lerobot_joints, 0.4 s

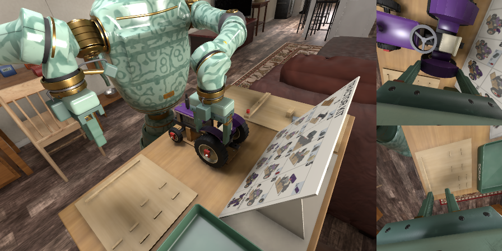R joints 129 72 -111 113 -116 113 -98, 430 -368 233, 1 1 -100, 98 18 1, 29. L joints 98 -11 -94 54 124 -105 18, 527 -94 134, 0 1 -100, 98 18 0, 84. Torso joints 291. Base. Camera 829 -388 498, -64 45 -61, 63 77 -9
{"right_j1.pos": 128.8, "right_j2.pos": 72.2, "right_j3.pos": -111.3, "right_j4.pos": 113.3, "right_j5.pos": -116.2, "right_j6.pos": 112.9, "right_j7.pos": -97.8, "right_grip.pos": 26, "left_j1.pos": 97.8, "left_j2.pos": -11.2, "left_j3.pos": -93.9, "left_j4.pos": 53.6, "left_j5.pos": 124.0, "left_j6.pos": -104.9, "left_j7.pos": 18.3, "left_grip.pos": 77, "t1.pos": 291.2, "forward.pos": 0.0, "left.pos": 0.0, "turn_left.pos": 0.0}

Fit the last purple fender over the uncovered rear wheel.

{"right_j1.pos": 128.8, "right_j2.pos": 72.2, "right_j3.pos": -111.3, "right_j4.pos": 113.3, "right_j5.pos": -116.2, "right_j6.pos": 112.9, "right_j7.pos": -97.8, "right_grip.pos": 26, "left_j1.pos": 97.2, "left_j2.pos": -11.7, "left_j3.pos": -94.2, "left_j4.pos": 53.2, "left_j5.pos": 122.7, "left_j6.pos": -104.1, "left_j7.pos": 18.1, "left_grip.pos": 68, "t1.pos": 291.2, "forward.pos": 0.1, "left.pos": 0.1, "turn_left.pos": 0.0}
